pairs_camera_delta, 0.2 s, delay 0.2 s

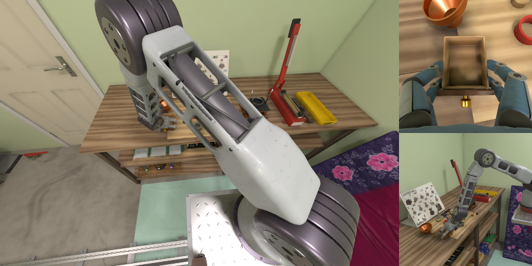R -203 -59 825, 4 0 100, 100 4 -4, 76, tips 18 -47 147, 18 46 147, -18 46 147, -18 -47 147. Base. Head -6 54. Camera 672, 0 -58 -81

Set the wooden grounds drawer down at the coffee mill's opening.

position x=+40 y=-33 z=-50 rotation rx=+0.0 ry=-0.3 rz=-0.4 grip=-15 thumb thumb_x=+0 thumb_y=+18 thumb_z=-2 index index_x=+0 index_y=-27 index_z=-4 middle middle_x=+0 middle_y=-27 middle_z=-4 ring ring_x=+0 ring_y=+29 ring_z=-4 | base forward=+0 left=+0 turn_left=+0.0 | head pan=-0.1 tilt=+0.0
